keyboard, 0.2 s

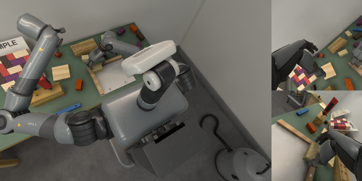R -182 832 542, -5 100 -2, -88 -5 -46, 74, tips 17 1 124, 28 91 125, 6 92 125, -13 40 66. L -352 589 502, 0 100 0, 39 0 -92, 83, tips 17 3 124, 28 -96 125, 6 -97 125, -13 -41 67. Base. Camera 905, 9 91 40, 99 -10 0

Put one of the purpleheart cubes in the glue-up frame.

R> d14 r12 w14 e7 x22 thumb 0 8 0 index -1 -8 0 middle 0 -8 0 L> d17 f20 w16 e8 x19 thumb 0 -6 0 index -1 8 0 middle 0 8 0
